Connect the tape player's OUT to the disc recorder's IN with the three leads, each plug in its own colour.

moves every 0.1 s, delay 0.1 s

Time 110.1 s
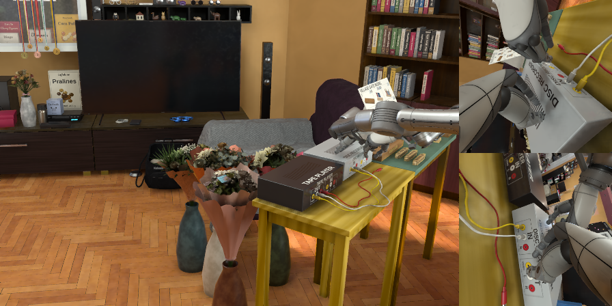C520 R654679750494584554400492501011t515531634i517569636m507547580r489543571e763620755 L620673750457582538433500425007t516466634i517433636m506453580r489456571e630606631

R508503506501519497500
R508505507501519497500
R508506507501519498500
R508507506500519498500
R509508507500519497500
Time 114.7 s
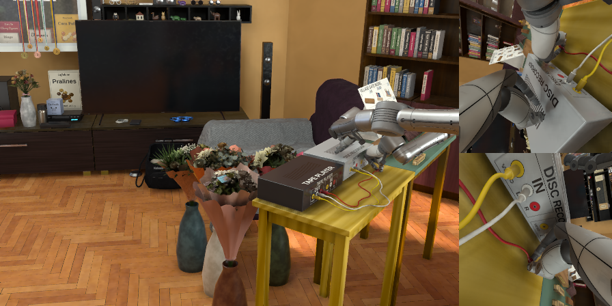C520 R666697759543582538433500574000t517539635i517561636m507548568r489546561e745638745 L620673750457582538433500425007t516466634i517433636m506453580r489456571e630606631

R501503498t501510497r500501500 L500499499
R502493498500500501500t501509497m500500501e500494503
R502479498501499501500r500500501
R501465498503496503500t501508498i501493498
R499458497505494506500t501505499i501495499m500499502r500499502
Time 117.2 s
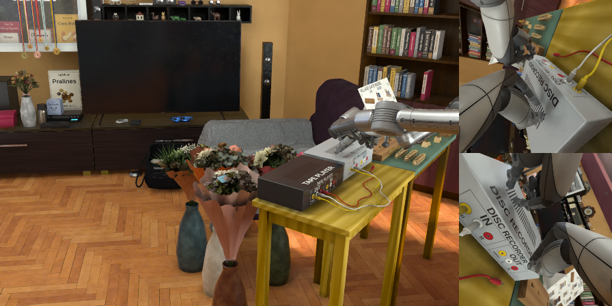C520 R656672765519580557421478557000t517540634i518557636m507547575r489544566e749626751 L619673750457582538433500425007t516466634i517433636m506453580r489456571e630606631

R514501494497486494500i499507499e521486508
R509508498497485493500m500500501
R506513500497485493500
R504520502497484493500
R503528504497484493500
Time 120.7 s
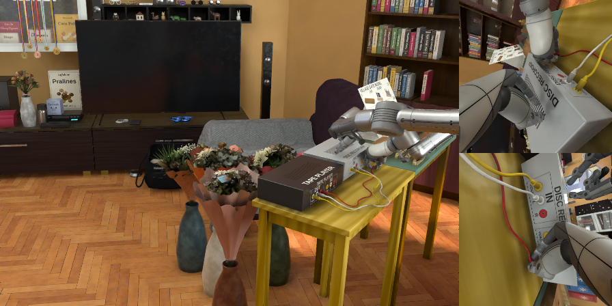C520 R662697765510582556402500518000t517539634i517562636m507547575r489544567e763627753 L619673750457582538433500425007t516466634i517433636m506453580r489456571e630606631

Rt501509497m500500497r500501497
Rt501509497m500500497r500501497
hold
Rt500509497m500500497r500501498
R500501499t500508498i501491497m500500497r500501498
R500504499t500508498i501492497m500501497
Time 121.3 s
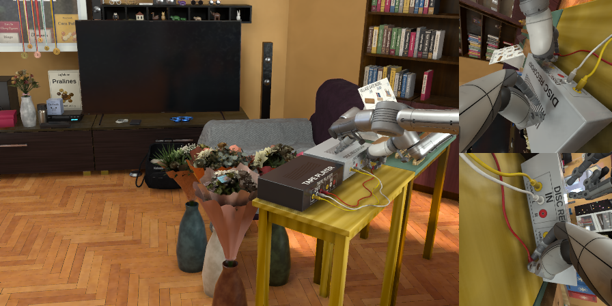C520 R662697765510582556402500518000t517539634i518562636m507548571r489545562e763627753 L619673750457582538433500425007t516466634i517433636m506453580r489456571e630606631

R501505499t500508498r500501499
Rt500508498i501494498
R501498498500501500500t500507498
R502486498500502500500t500507498m500500501
R503473497501504502500t500507498r500500501e500488504
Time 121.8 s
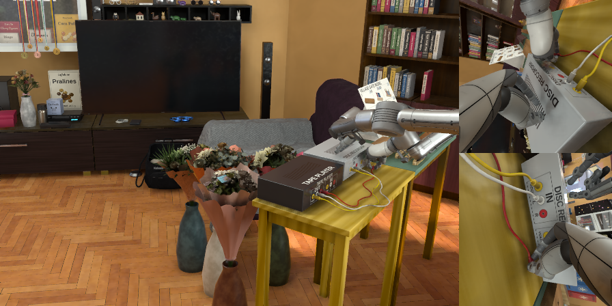C520 R662697765511582557402500519000t517539634i517562636m507549568r489546560e763628753 L619673750457582538433500425007t516466634i517433636m506453580r489456571e630606631

R504465493502508504500t500505498i501495498m500499502e498489503
R504467491503513506500t500504499i501496499m500499503r500499503e495495501
R503472492503515507500t500505499e491503498
R500476493503516507500t500506498i500495498e486508496
R496476496504516507500t501507498i501493498e481508495
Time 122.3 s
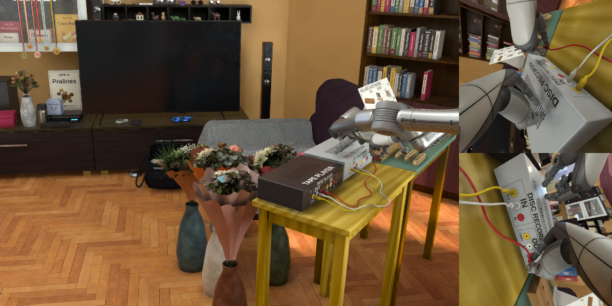C520 R664682762513581557407491535000t517539634i518562636m507548571r489546563e762624754 L619673750457582538433500425007t516466634i517433636m506453580r489456571e630606631

R487476501504515507500t501508498i501492498m500500499r500500499e474505495
R476478508503514506500t501508498
R473486512503511504500t501508498i501493498
R477498511502506503500t501507498i501494498
R486506507501503502500t501508498i501493498
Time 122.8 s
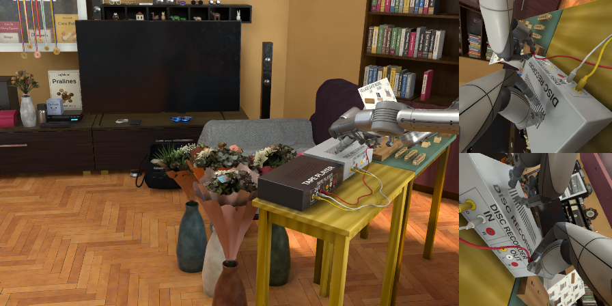C520 R656672765519580557421478557000t517539634i517561636m507548570r489545563e750627752 L619673750457582538433500425007t516466634i517433636m506453580r489456571e630606631

R495508503t501508498
R499508500501500500500t501507498i501494498
R500509499t500505499i500496499m500500501r500500501
R500510499
Rt500505499i501493498
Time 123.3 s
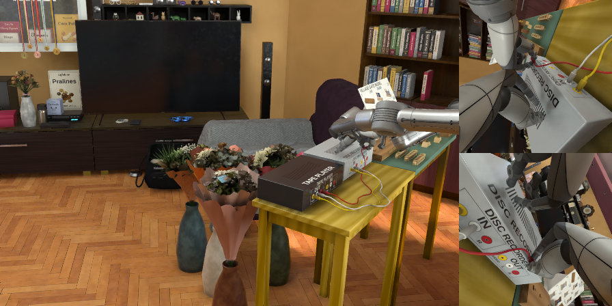C520 R652675767520579557423476559000t517539634i517563636m507548571r489545563e746630750 L620673750457582538433500425007t516466634i517433636m506453580r489456571e630606631

Rt500506498i501492497
Rt501507498i502491497
R501506499t501507497m500500499r500500499
Rt501511496i502487496
Rt502522491i504476490
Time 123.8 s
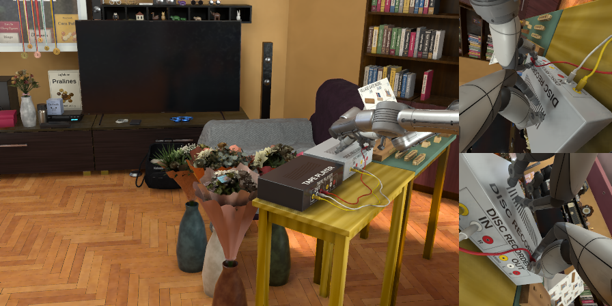C520 R652676767519579558423476559000t517539634i517563636m507548571r489545563e746630749 L620673750457582538433500425007t516466634i517433636m506453580r489456571e630606631

R501505499499499499500t504533485i507466483
R502500497499498499500t504533484i506465481m500501499r500501499
R505498494498495498500t504532485m500501498e507494504
R512492490499490498500t503532484i505464481r500501498e519488509
R518490484500484498500t503529486i506468484m500500498e528486511
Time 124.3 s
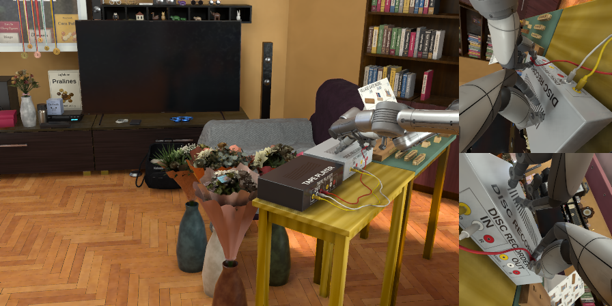C520 R652675767518579558421477557000t517541634i518563636m507548570r489546562e747629750 L619673750457582538433500425007t516466634i517433636m506453580r489456571e630606631

R517496481500481498500t502525489i505472487e529489509
R511501482500481498500t502528487i505469485
R506504483500481498500t502531485i506466482
R505506482499481498500t503533484i507465481
R506506482499481498500t502533484
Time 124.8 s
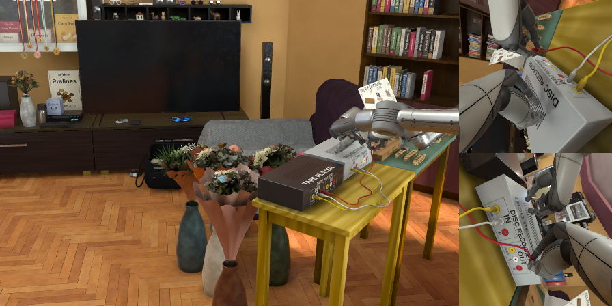C520 R658674758501579562406479528000t517541634i518562636m507548568r489547560e762623755 L619673750457582538433500425007t516466634i517433636m506453580r489456571e630606631

R507505483500481499500t502532484
R506505484500481499500t502532484
R504505485500481498500t502533484e514488503
R502505487500481498500t501532484
R500505488499481498500t501532484
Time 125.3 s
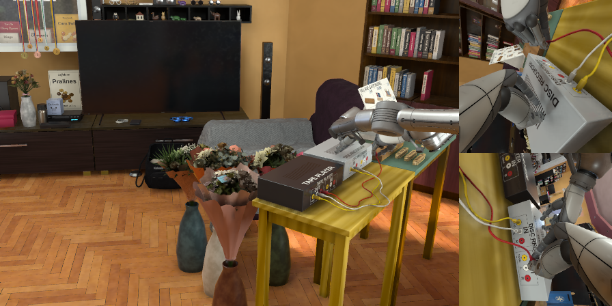C520 R660677750483579559402483494000t517541634i517562636m507548568r489547560e772619756 L620673750457582538433500425007t516466634i517433636m506453580r489456571e630606631

R499507490499481498500t501532484i507464481
R497506492500481499500t500532484
R496507493500481499500t500532484
R496507493500481498500t499532484
R496506494499481498500t499533484
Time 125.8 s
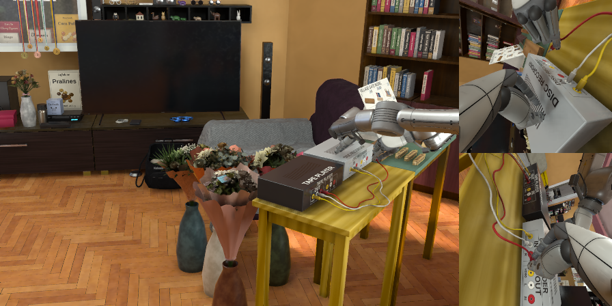C520 R658681745466579550409486461000t517541634i518562636m507548568r489547560e776615757 L619673750457582538433500425007t516466634i517433636m506453580r489456571e630606631

R495506494499481498500t499533484
R495506493500481498500t498533484
R494507494500482498500t498533484
R490508499500484498500t498533484
R487509504500487499500t498533484
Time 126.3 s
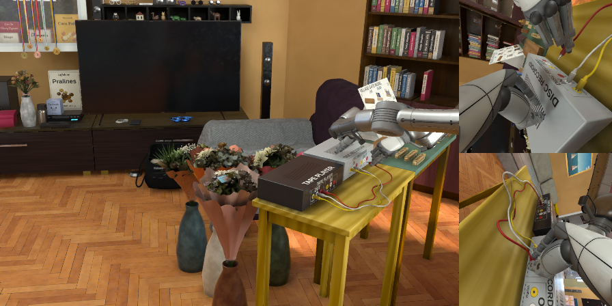C520 R655685741454581536427489432000t517541634i518562636m507548568r489547560e773610758 L619673750457582538433500425007t516466634i517433636m506453580r489456571e630606631

R487507506500491499500t497533484
R490505506500495499500t497533484
R495502504t495525489i505471487
Rt494517493i504479492m500501499r500501499
R500499499t494515494i503482493
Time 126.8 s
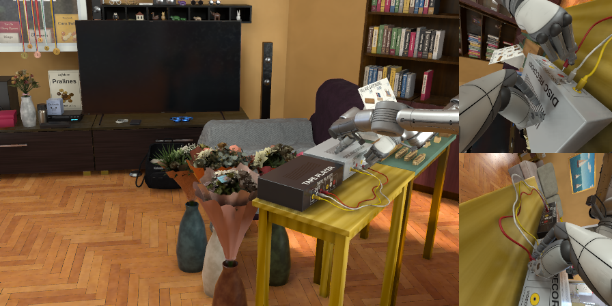C520 R649689744450582529438490422000t517541634i518562636m507548568r489547560e765609758 L619673750457582538433500425007t516466634i517433636m506453580r489456571e630606631

Rt494516494i501483493
Rt495516494i498485494r500499500
Rt495517494i501484494m500499501
Rt495517494i502483493
R499499500499499500500t495517494 L501503498
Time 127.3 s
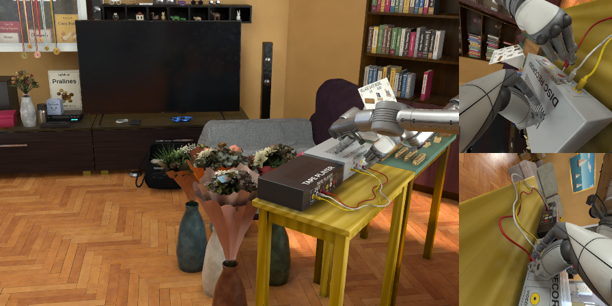C520 R649689744450582529438490422000t517540634i519562636m507549567r489547560e765609758 L619673750457582538433500425007t516466634i517433636m506453580r489456571e630606631

R496499503499498500500t495517494 L502508497
R493499504500498500500t495517494 L502511497
R493499503t495518494 L501511497
R496500502t495518494 L501513497i500499500
R498501502t495518494
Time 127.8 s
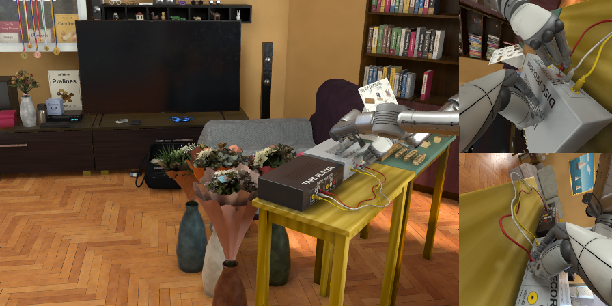C520 R647689746450582527440490421000t517539634i518561636m507548568r489546560e761608758 L620675750457581539434501425006t516466634i517433636m506453580r489456571e630608631

Rt495518494
Rt495520492i503481492
Rt496525490i504477490
R497499501t496528488i505474488
R495499503t497531486i506470486 Li500499500
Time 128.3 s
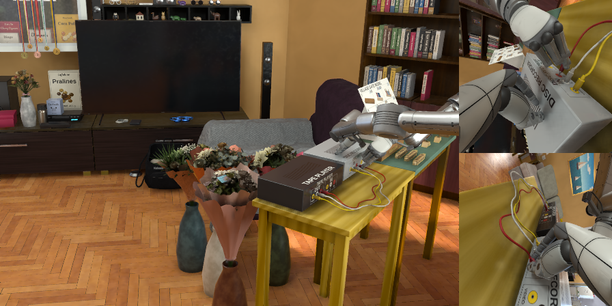C520 R647689746450582527440490421000t517539634i517561635m507548568r489546560e761609758 L620675750456581539434500425007t516466634i517433635m506453580r489456571e631608631

R493499505t497534484i506468483
R492500506t497535483i506466482
R492499506t497535483
Rt496534484
Rt496534484
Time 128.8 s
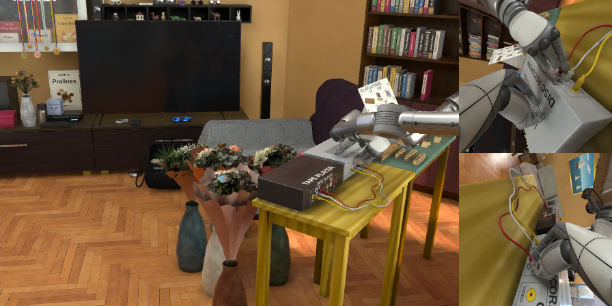C520 R645689748450582527440489421000t517540634i519561636m507548568r489546560e759608757 L620675750456581539434500425007t516466634i517433635m506453580r489456571e631609631

Rt496534484
Rt496534483 Li500499501
R498499502t496536481i505465480 L501509498
R499499500t496537481 L501503498
R500499499t496521492i502479491 L501494497t499504500i499494500
Rt499502500i500498500 L501485497t499509500i500490500
R500498499t500499500i501500500 L501476494t498511500i500488500
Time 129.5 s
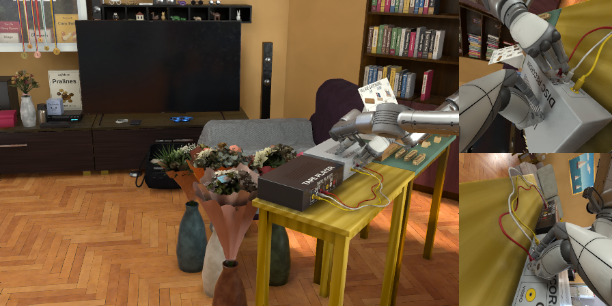C520 R645690748450582527440490421000t517540634i518561636m507548568r489546560e759608758 L620674749457582538434500425008t516466634i516432636m506453580r489456571e630607631

Ri501501500 L501473487t498511500i500489500
R501494498t500500499i501500499 L500473481t498510500i499490500
R505486497t500499500i501500500 L500475476t498510500i499491500
R512478496t500498500i501502500 L501479475t499508500i500493500
R521472494t499494500i499506500m500499503r500499503 L501483479
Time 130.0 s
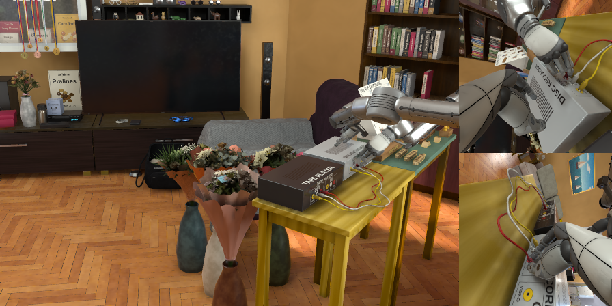C520 R645687748450582528440490421001t517538634i519563636m507548568r489546560e761606758 L620662743457582538434500425032t513482634i516415636m506453580r489456571e623592624

R527470494t499491500i498509499m500499506r500498505 L501489486
R533471495t498489500i498511499m500500507r500499506 L501494493
R535472496t498489500i498511500m500500507r500499506
R535473495t498489500i499511500m499500506r500499506
R530476495t498489500i499511500m499499505r500499505
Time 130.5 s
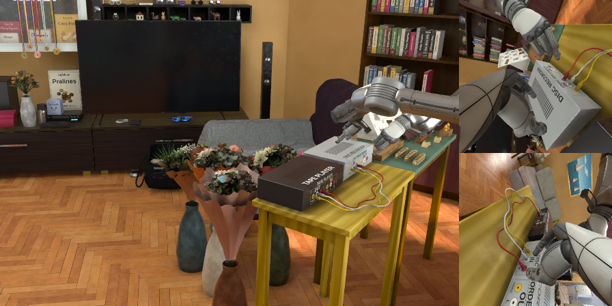C520 R660672745450582528440490421019t515526634i517576635m507548575r489545566e776592759 L620657737457582538433500425039t512487634i516411636m506453580r489456571e620585619

R522482496t498490500i500510500
R512490498
R505496498
hold
R500500499
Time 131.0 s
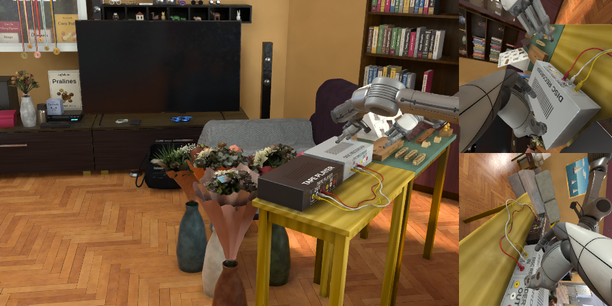C520 R670664744450582528440490421038t513514634i516589635m506547580r489544571e785584757 L620657737457582538433500425039t512487634i516411636m506453580r489456571e620586619

R500499499
hold
hold
hold
hold
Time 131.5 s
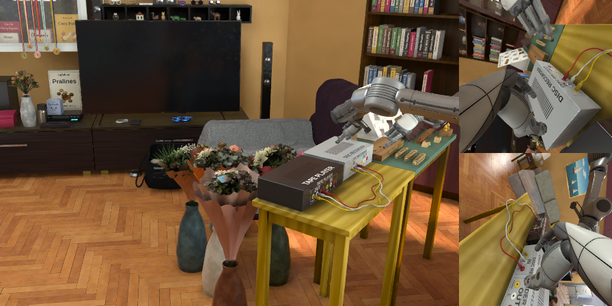C520 R670664744450582528440490421038t512513634i516589635m506547580r489544571e785584757 L620657737457582538433500425039t512487634i516411636m506453580r489456571e620586619

hold
hold
hold
hold
hold
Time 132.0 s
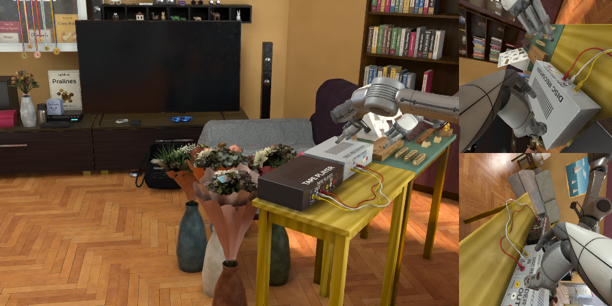C520 R670664744450582527440490421038t512513634i516589635m506547580r489544571e785584757 L620657737457582538433500425039t512487634i516411636m506453580r489456571e620586619

done
